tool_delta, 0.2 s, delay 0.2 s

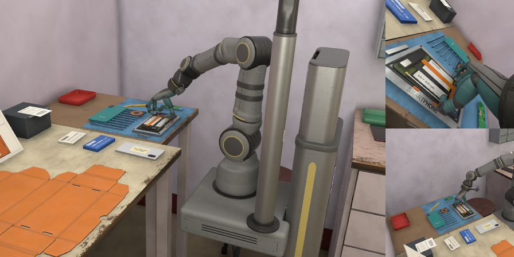R -97 558 1418, -1 100 -4, -94 0 35, 31, tips 13 9 91, 13 69 92, 5 36 62. Base. Camera 581, 1 39 92, 100 -3 0

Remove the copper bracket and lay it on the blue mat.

R477500509500499500501t499500500i500500500m500500499 B500500500
